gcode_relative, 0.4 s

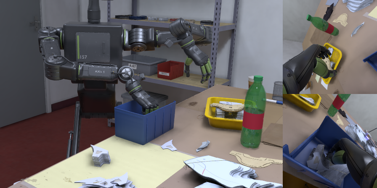R 407 260 43, 2 3 -100, 57 82 4, 0, tips 16 44 124, 16 58 125, 7 45 63, -10 43 56, -22 42 51. L 347 457 225, -32 6 -94, -63 -76 17, 58, tips 15 -10 124, 21 -83 125, 4 -83 126, -13 -84 121, -28 -86 109. Camera 1736 142 558, -96 6 -28, 5 100 2

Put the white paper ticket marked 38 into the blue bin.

T1 G91 G1 X0.0 Y0.0 Z0.0 A0.0 B0.0 C0.0 S18.1
T1 M100 (thumb) -0.9 -25.2 2.6
T1 M100 (index) -2.0 17.4 1.8
T1 M100 (middle) -0.2 -1.4 7.9
T1 M100 (ring) 0.3 -2.3 9.1
T1 M100 (little) 1.0 -0.8 5.0
T2 G91 G1 X0.0 Y0.0 Z0.0 A0.0 B0.0 C0.0 S58.2
